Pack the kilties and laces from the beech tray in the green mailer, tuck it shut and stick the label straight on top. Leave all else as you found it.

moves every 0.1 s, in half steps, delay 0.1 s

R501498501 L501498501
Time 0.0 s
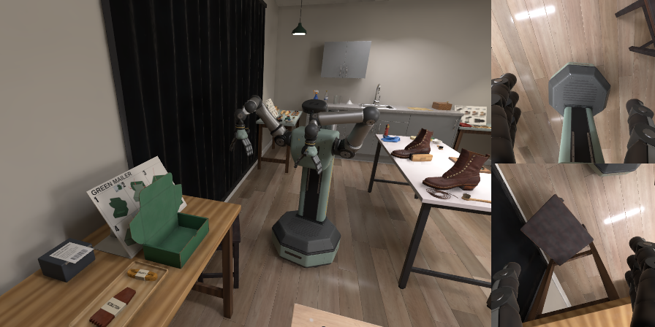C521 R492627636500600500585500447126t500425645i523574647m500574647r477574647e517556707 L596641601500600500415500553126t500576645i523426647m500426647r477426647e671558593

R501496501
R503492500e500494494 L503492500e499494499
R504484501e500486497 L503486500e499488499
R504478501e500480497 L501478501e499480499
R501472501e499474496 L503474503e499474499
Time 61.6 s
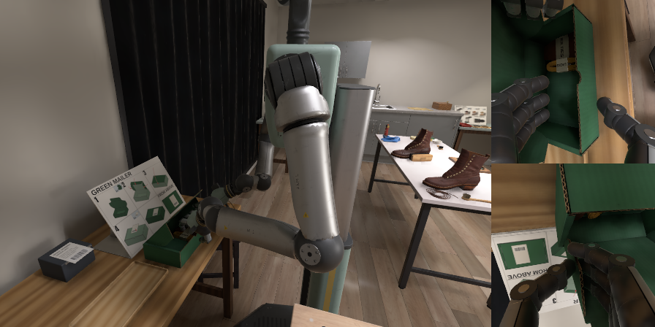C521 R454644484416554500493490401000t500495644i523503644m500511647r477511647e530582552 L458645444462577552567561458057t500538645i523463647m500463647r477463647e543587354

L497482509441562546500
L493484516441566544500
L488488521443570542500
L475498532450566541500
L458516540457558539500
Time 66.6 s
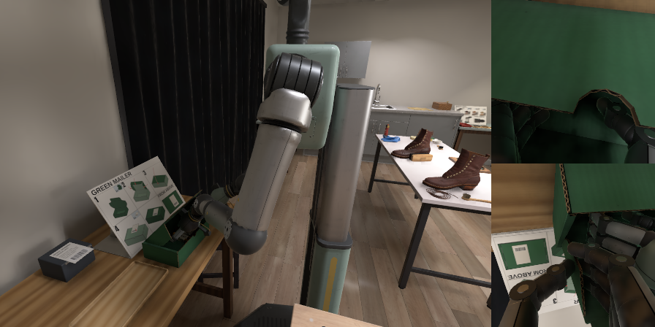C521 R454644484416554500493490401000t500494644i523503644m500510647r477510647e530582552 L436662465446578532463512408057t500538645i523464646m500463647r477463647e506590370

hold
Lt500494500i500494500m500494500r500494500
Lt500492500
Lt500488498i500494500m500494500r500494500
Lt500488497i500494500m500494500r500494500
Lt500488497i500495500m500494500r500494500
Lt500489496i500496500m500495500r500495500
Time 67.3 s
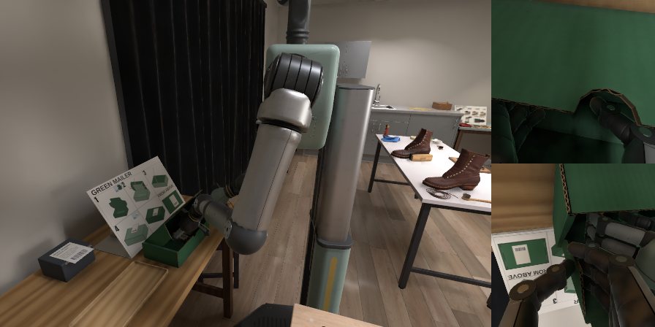C521 R454644484416554500493490401000t500494644i523503644m500510647r477510647e530582552 L436662465446578532463512408054t500528643i523457646m500456647r477456647e506590370

Lt500489496i500497500m500496500r500496500
Lt500490495r500497500
Lt500491496i500498500m500498500r500497500
Lt500492497m500498500
Lt500494499i500498501
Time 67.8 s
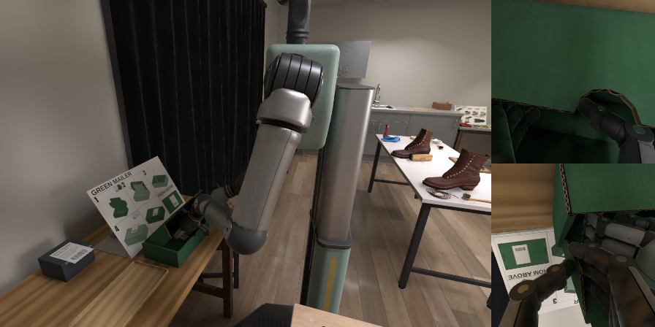C521 R454644484416554500493490401000t500494644i523503644m500510647r477510647e530582552 L436662465446578532463512408045t500513638i523452646m500451647r477450647e506590370

Lt500494499r500498501
Lt500494499m500499501
L500500500t500494498i500498500
L499500499500502500500t500494498m500499501r500498501
Lt500494497i500498500m500498500r500497500
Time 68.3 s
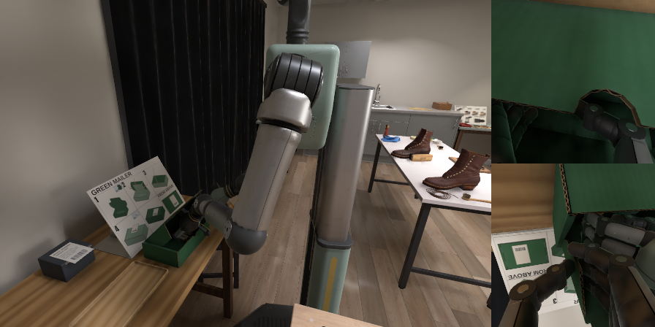C521 R454644484416554500493490401000t500494644i523503644m500510647r477510647e530582552 L436662465446578532463512408038t500505636i523450647m500449647r477448648e505590370

L499498496501502501500t500494497m500497500r500497500
L499498499501502501500t500494498i500498501r500497500
L499500499501502501500t500494498
L499500499501502501500t500494498i500498500m500498500r500498500
L500500497500502500500t500494497i500497500r500497500
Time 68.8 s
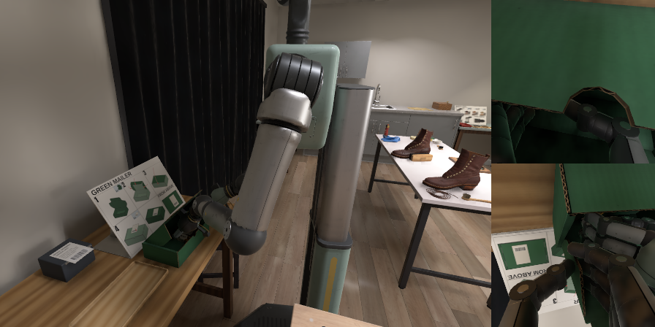C521 R454644484416554500493490401000t500494644i523503644m500510647r477510647e530582552 L435662465446577534461513409033t500497633i523447648m500446648r477444648e505589369

L500500497500502500500t500494497
Lt500494497m500498500
Lt500494497i500498500r500498500
Lt500494497r500498500
Lt500493494i500494501m500495501r500494500
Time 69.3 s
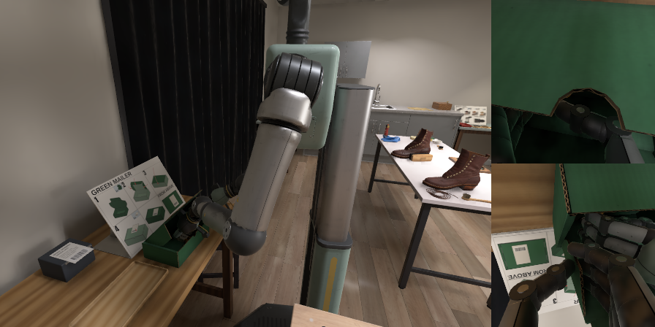C521 R454644484416554500493490401000t500494644i523503644m500510647r477510647e530582552 L435663465446577535460513409027t500488629i523444648m500444648r477441648e505589368

L503500500500502500500r500494499
L500500500501504499500i500494500m500495500r500494499
L500500500504504499500t500498497i500493499m500493499r500494499
L500500500504504499500i500493499
L501502499t500499499i500493499m500494499r500495499
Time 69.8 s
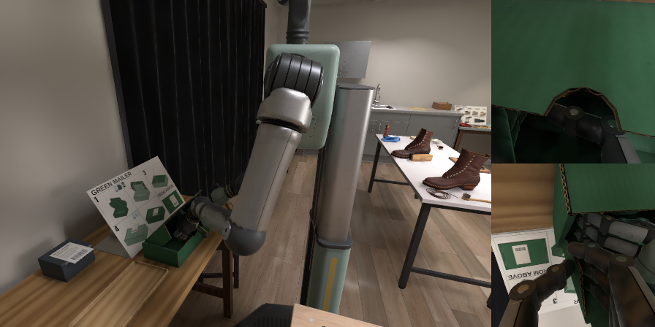C521 R454644484416554500493490401000t500494644i523503644m500510647r477510647e530582552 L435663465448577537458515410027t500482623i523436648m500437648r477433647e505589368

L499502499501504499500i500494499m500495500r500495500
L500502500503504500500i500495499m500495500r500496500
L500500500503504500500m500495499
hold
hold
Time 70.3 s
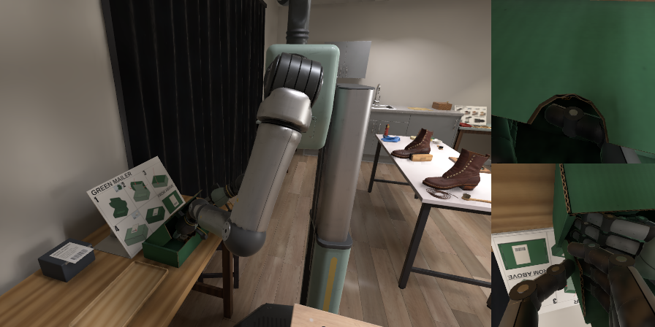C521 R454644484416554500493490401000t500494644i523503644m500510647r477510647e530582552 L434664465450577540455517412035t500481622i523426647m500428647r477425647e505589367

Lt500500499
hold
hold
L503504500
L503508500t500499498
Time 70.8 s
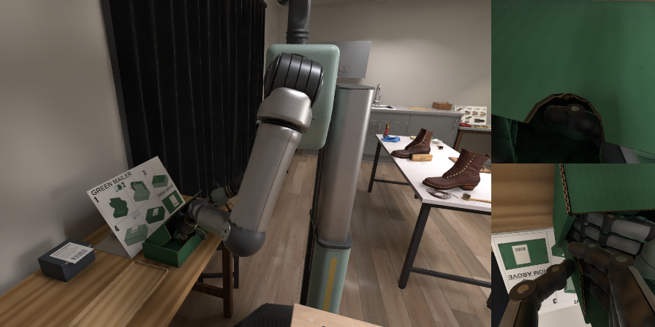C521 R454644484416554500493490401000t500494644i523503644m500510647r477510647e530582552 L434664465450577540455517412037t500481620i523426647m500426646r477426647e505589367

Rt500504499r500493498 L501510499t500499497
L500508497t500499496
L498506490t500500496
L495502485t500500496
L494500480i500502501
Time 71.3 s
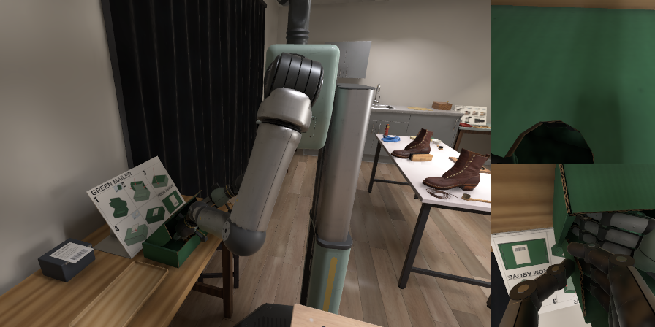C521 R454644484416554500493490401000t500494644i523503644m500510647r477510647e530582552 L434666464450576541455517412036t500480616i523425646m500426646r477426647e505589367

L494498480t500500498i500505502
L495500482i500506502
L497500483t500500499i500507502
L498500487500500500500i500507502
hold
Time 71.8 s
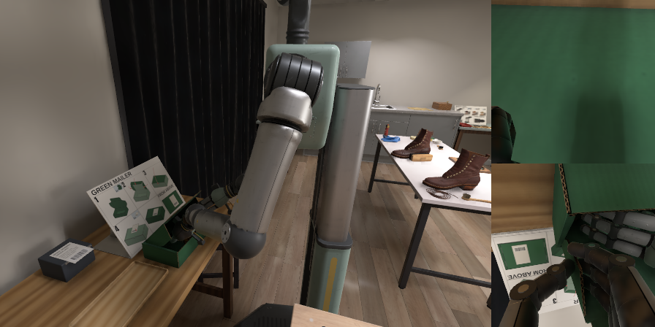C521 R454644484416554500493490401000t500494644i523503644m500510647r477510647e530582552 L433666460450576541455517412036t500480613i523427647m500426646r477426647e505588364

Li500504501
Li500502501
Li500501501
L503494503494500500500i500499501
L506488506492500500500i500499500
L509486514494500500500i500499500
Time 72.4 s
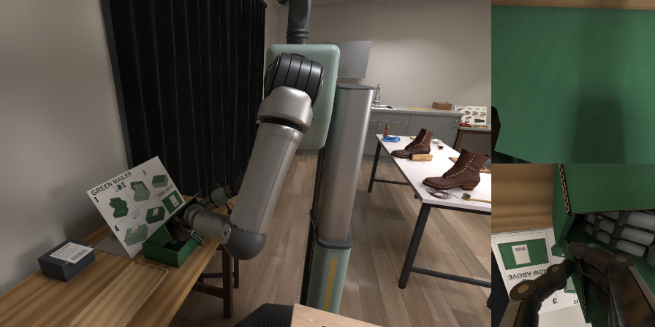C521 R454644484416554500493490401000t500494644i523503644m500510647r477510647e530582552 L432666459450577540456517412036t500480613i523426647m500426646r477426647e504587364

L507490518496498501500
L509494522
L508498524
L506502520
L506506511
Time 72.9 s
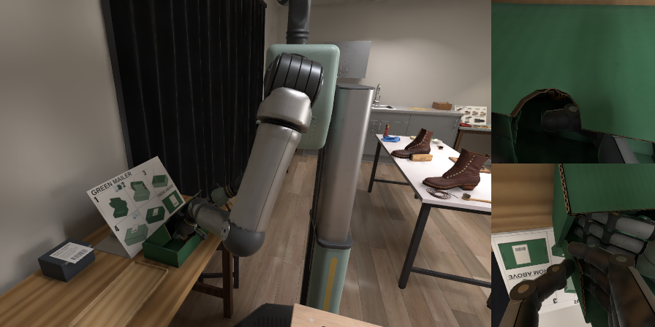C521 R454644484416554500493490401000t500494644i523503644m500510647r477510647e530582552 L434664464450578537456513411036t500480613i523425647m500426646r477426647e504588367

L504510504i500501500
L503510503
L503508500i500501499
hold
Li500503500
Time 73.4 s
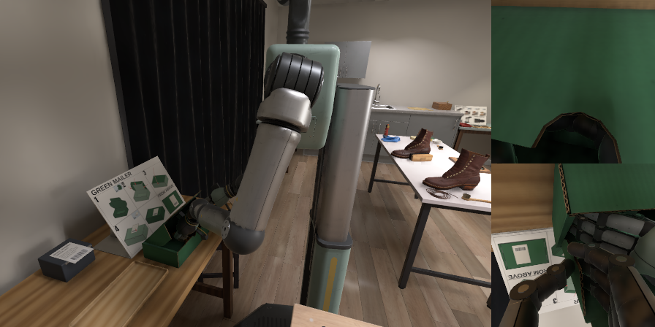C521 R454644484416554500493490401000t500494644i523503644m500510647r477510647e530582552 L435666466450578537456514411036t500480613i523424646m500426646r477426647e504589369

Li500506502
Li500508504
L501502493i500509505
L498504487i500507504
L497504483i500509505
L497504480i500511505
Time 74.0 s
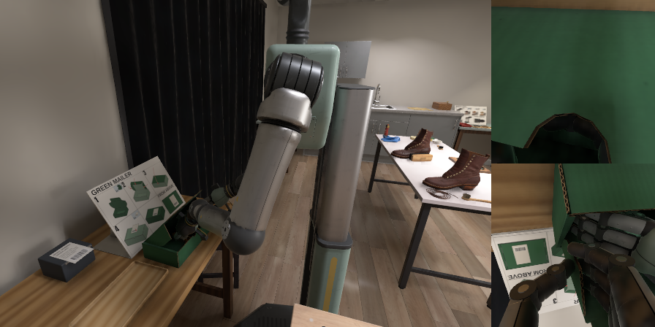C521 R454644484416554500493490401000t500494644i523503644m500510647r477510647e530582552 L435666465450578538456515411036t500480613i523424646m500426646r477426647e504589369

L497504480i500513504
L495504479i500505501
L495504479i500500499
L495504482i500499499
Li500501499
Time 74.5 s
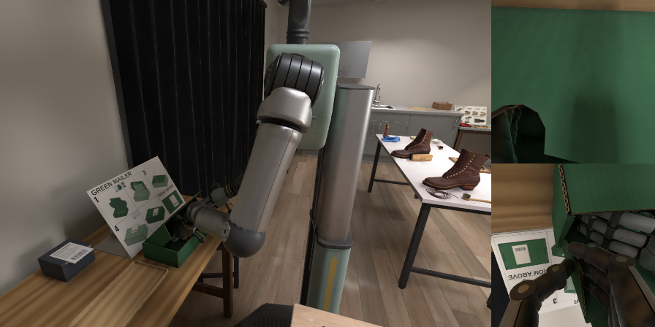C521 R454644484416554500493490401000t500494644i523503644m500510647r477510647e530582552 L433666461450578538456515411036t500480613i523423646m500426646r477426647e504588366

Li500504501
Li500506502
hold
L501500496t500508512i500508502m500502500r500502499
L498502490t500534531i500511502m500506500r500506499
L497502486t500535530i500514502m500508500r500508499
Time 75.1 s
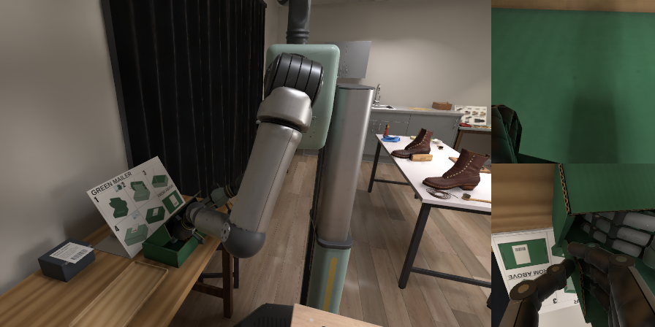C521 R454644484416554500493490401000t500494644i523503644m500510647r477510647e530582552 L433666460450578537456514411038t500483618i523423644m500428647r477428647e504588365

L498502484i500516503m500510500r500509500
L500500486t500542510i500518503m500510500r500510500
L504494490t500547503i500519503m500510500r500511500
L508486494t500538499i500518503m500511500r500511500
L517478494497500500500t500518497i500516502m500511500r500511500
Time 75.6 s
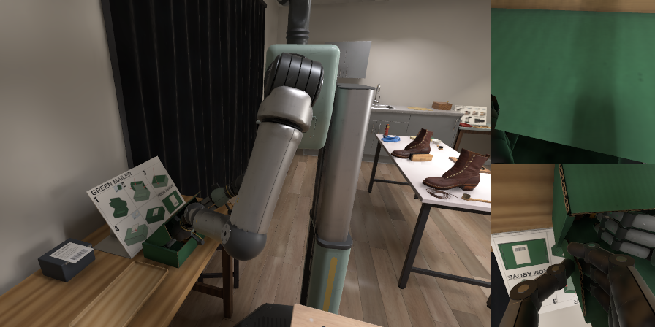C521 R454644484416554500493490401000t500494644i523503644m500510647r477510647e530582552 L433665457450578537456514411080t500541648i523438646m500443647r477443647e505587363

L523470494t500502498i500513501m500511500r500511500
L525466494t500494499i500512500m500511500r500511500
L528464494t500492499i500511500m500512500r500511500
L530464492501500501500t500493500i500511500m500512500r500512500
L531464491506496503500t500494500i500511500m500512500r500512500
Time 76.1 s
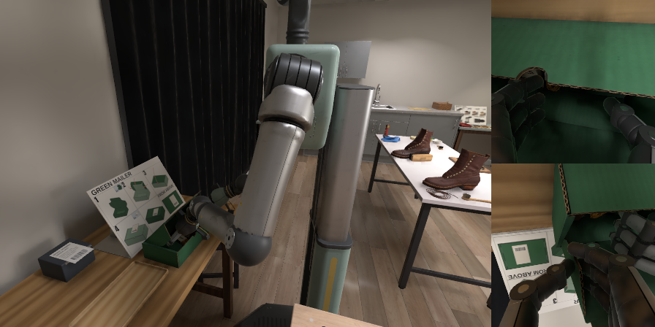C521 R454644484416554500493490401000t500494644i523503644m500510647r477510647e530582552 L439657455450579537456514411068t500546645i523458647m500460647r477459647e507586357

L535460487519488507500t500493500i500512500m500511500r500512500
L542456482528480511500t500492500i500512500m500512500r500512500
L548456479533478512500t500490500i500512500m500512500r500512500
L548456482530480512500t500489500i500512500m500512500r500512500e549488467
L546456484526484511500t500488500i500512500m500506500r500510500e543488472
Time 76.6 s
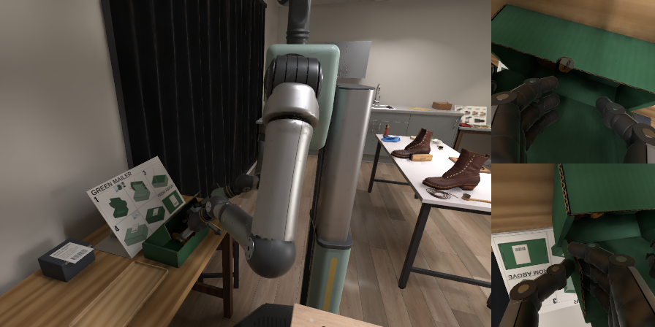C521 R454644484416554500493490401000t500494644i523503644m500510647r477510647e530582552 L449645451439566544468530410040t500536645i523475647m500477647r477477647e518583347

L548458488523486508500t500488500i500506500m500506500r500505500
L549456489521488504500t500488500i500506500m500504500r500504500
L546454489521490501500t500493500i500502500m500501500r500501500
L541450492523488494500t500492497i500507498m500506498r500506498
L532446495524486487500t500498500i500501500m500502500r500501500
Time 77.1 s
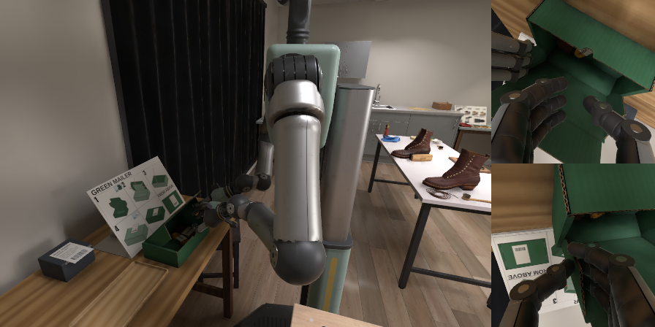C521 R454644484416554500493490401000t500494644i523503644m500510647r477510647e530582552 L461633447432555549477548415019t500521645i523485647m500484647r477485647e529580340

L518440498529480478500t500496500m500501500
L506436503538474470500t500492498i500503499m500503499r500502499
L492436509545466462500t500499500i500499500m500499500r500499500
L485438510550460459500t500499500i500500499m500499500r500500501
L482442513554454461500t500501501i500498501r500498501
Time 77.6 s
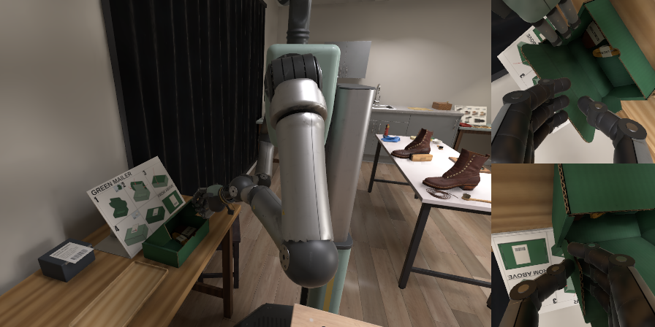C521 R454644484416554500493490401000t500494644i523503644m500510647r477510647e530582552 L463616448435556551513575435010t500515644i523488646m500487646r477487646e533577337

L485450513552454464500
L493470507532472478500
L500488503513490493500
hold
hold
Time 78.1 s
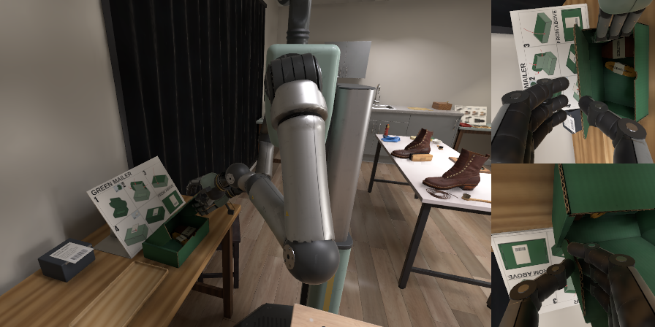C521 R454644484416554500493490401000t500494644i523503644m500510647r477510647e530582552 L460608450433555550544584468012t500516645i523486647m500486646r477486647e535580341

hold
L496508507t500499500i500503499m500501500r500502500
L489518512497500500500t500495500i500506499m500504500r500505500
L485520513i500506500r500505500e480508512
L487520510t500495500i500505500m500504500r500505500e482506507
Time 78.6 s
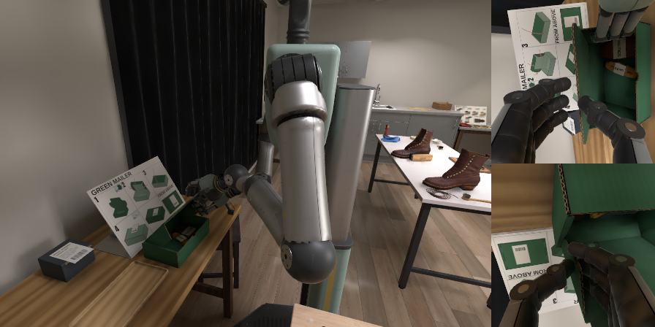C521 R454644484416554500493490401000t500494644i523503644m500510647r477510647e530582552 L458610451433555550544583467008t500514645i523489646m500488646r477489647e535581343

L487520507t500495500i500505500m500504500r500506500
L492520506501500501500t500495500i500504500m500504500r500505500
L497524503501502504500t500495500i500503500m500504500
L504526499503502506500t500497499i500502499m500501500r500502499
L506518497503500503500t500488494i500506497m500506497r500507497
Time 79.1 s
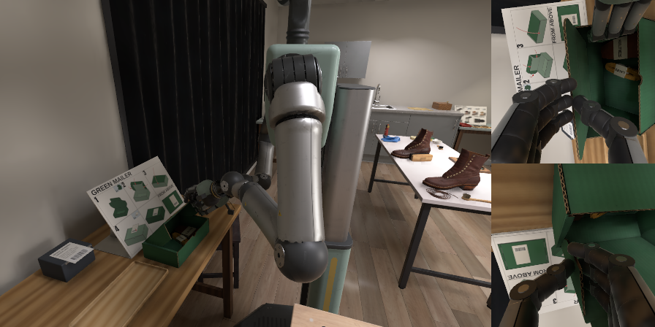C521 R454644484416554500493490401000t500494644i523503644m500510647r477510647e530582552 L455617453432554551542584467000t500508645i523496647m500493647r477494647e532582344

Lt500491495
Lt500497498i500501499m500504498r500504498
Li500498501m500502500r500503499
Rt500504498m500494497r500495498 Li500498501m500503499
Rt500501499m500498499r500498499 Lt500499500
Rt500499500m500501500r500501500
Ri500501500
Rt500499500i500502500m500501500r500501500
Rt500499500i500502500m500501500r500501500
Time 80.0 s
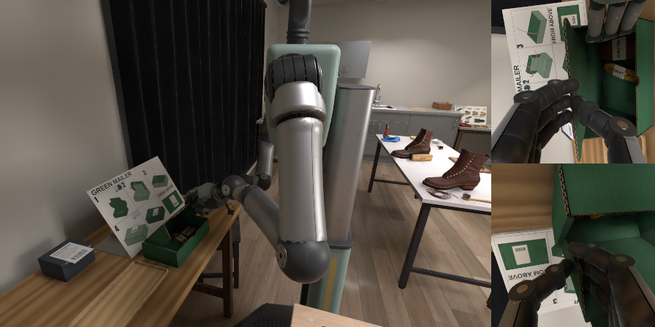C521 R454644484416554500493489401001t500492645i523504644m500511647r477511648e530582552 L456618453432552551541585468000t500505643i523498645m500493646r477494647e532582343

Rt500497500i500504500m500503500r500503500
Rt500491500i500508501m500506500r500506500
Rt500488500i500512501m500509499r500508499
Rt500489500i500512501r500507499
Ri500508501m500504499
Ri500505501m500501500r500502500
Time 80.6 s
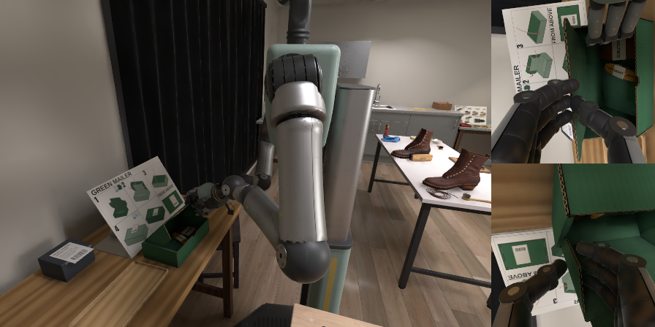C521 R454644484416554500493489401019t500482645i523515645m500519646r477518647e530582552 L456618453432552551541585468000t500505643i523498645m500493646r477494647e532582343

hold
hold
R517488494t500497500i500503500m500502500r500502500e520504497
R532478489t500494500i500506500m500506500r500506500e542508494
R542474488t500491500i500509500m500509500r500509500e552506495
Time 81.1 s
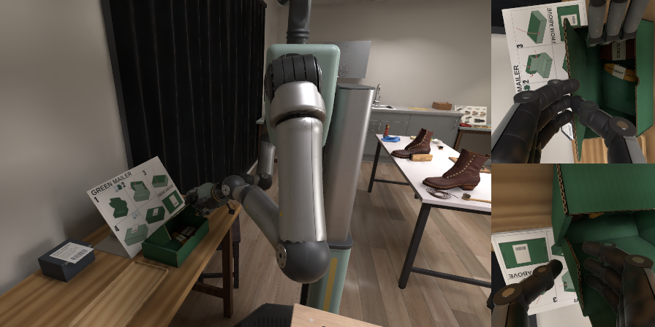C521 R456643483416554500493489401026t500477645i523521646m500521646r477521647e532582552 L456618453432552551542585468000t500505643i523498645m500492646r477494647e532582343

R548470491494498500500t500489500i500511500m500511500r500511500e557500505 Lt500498499m500502500
R562464496482492502500t500488500i500512500m500511500r500511500e566476538
R569458506470484502500t500488500i500512500m500511500r500511500e555446575
R554456519466480501500t500488500i500512500m500512500r500512500e520418600 Lm500503499r500504498
R535454530465476496500t500488500i500511500m500511500r500511500 Lm500504498
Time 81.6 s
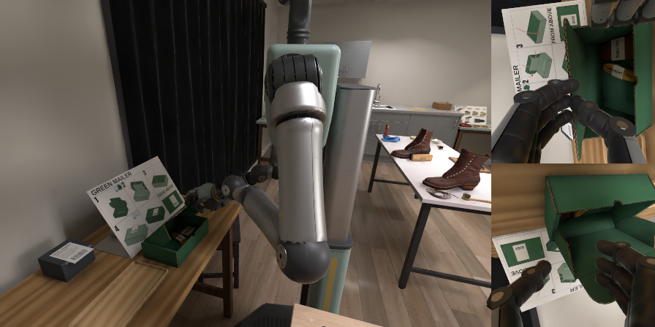C521 R471633482417553485501474403056t500462645i523537646m500537646r477537647e547578560 L456618453432552551542585468000t500504643i523498645m500492647r477494647e532582343

R504456537467476494500 Lt500497499i500501500r500505498
R480462539470476491500 Lt500496498m500504498
R460468536474476489500 Li500502500m500504499r500505498
R448472534479478488500 Lt500495498m500505499
R435476527481478485500 Li500502499m500506498r500506497
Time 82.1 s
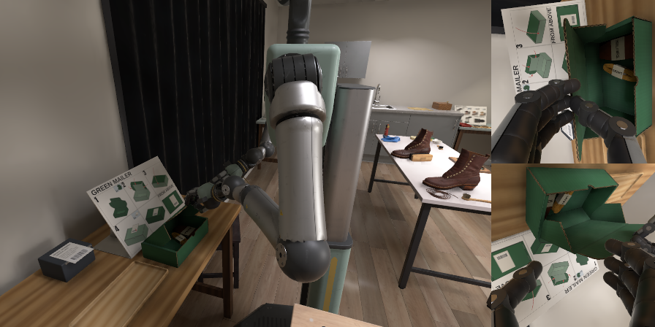C521 R468623492426551455516449416075t500453645i523546646m500545646r477545647e541549584 L456618453432553551542585468000t500504643i523499645m500492646r477495647e532582343

R425482520484478482500 Lt500494497
R412488510487478479500 Lt500493497i500502499m500507497r500507497
R402492500488478478500 Lt500492496m500507497
R399496486491480475500 Li500502499m500508497r500508497
R400502474494480475500 Lt500491495
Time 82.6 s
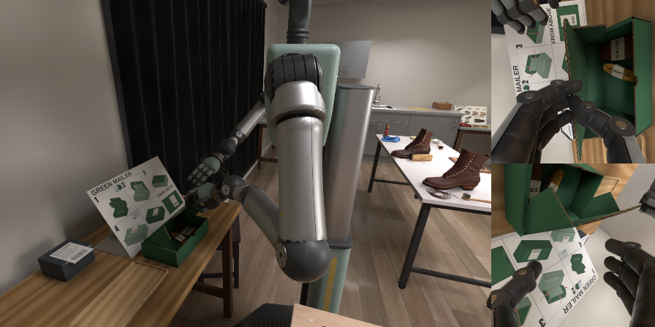C521 R446620494446554435521434428075t500453645i523546646m500546646r477546647e531539588 L456618453432553551542585468000t500502642i523502644m500492647r477495647e532582343

R404512461497480475500e395534457 Li500502499m500509496r500509496
R411520451499482472500 Lt500491495m500510496
R423528442501484470500 Li500502499m500511495
R434538436504484470500 Lt500490494r500510495
R445548433507486470500 Lt500489494i500502499m500512495
